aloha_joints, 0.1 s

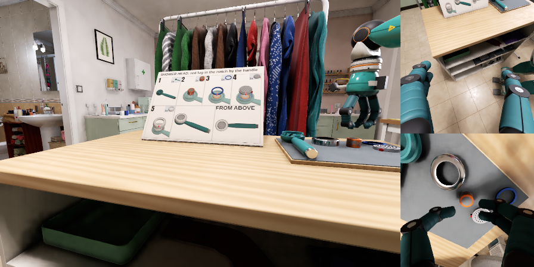R joints -46 75 73 86 -86 96 -95, 198 -706 923, 1 0 -100, -36 -93 0, 38, tips 0 -28 130, 12 26 131, -12 26 131. L joints 76 70 -10 99 -64 90 -127, 505 188 1088, 10 -75 -66, -100 -7 -6, 126, tips 0 75 145, 12 -74 147, -12 -74 147. Torso joints 399. Base. Head -45 9. Camera 163 -66 984, 70 -70 -16, -71 -71 0
[1.318, 1.217, -0.170, 1.721, -1.114, 1.565, -2.220, 1.00, 0.000, 0.075, 0.145, 0.012, -0.074, 0.147, -0.012, -0.074, 0.147, -0.808, 1.311, 1.268, 1.510, -1.507, 1.674, -1.655, 0.30, 0.000, -0.028, 0.130, 0.012, 0.026, 0.131, -0.012, 0.026, 0.131, 0.399, 0.000, 0.000, 0.000, -0.785, 0.156]

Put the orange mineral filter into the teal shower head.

[1.318, 1.217, -0.170, 1.721, -1.114, 1.565, -2.220, 1.00, 0.000, 0.075, 0.145, 0.012, -0.074, 0.147, -0.012, -0.074, 0.147, -0.792, 1.303, 1.217, 1.522, -1.515, 1.635, -1.651, 0.30, 0.000, -0.028, 0.130, 0.012, 0.027, 0.131, -0.012, 0.027, 0.131, 0.399, 0.000, 0.000, 0.000, -0.785, 0.156]
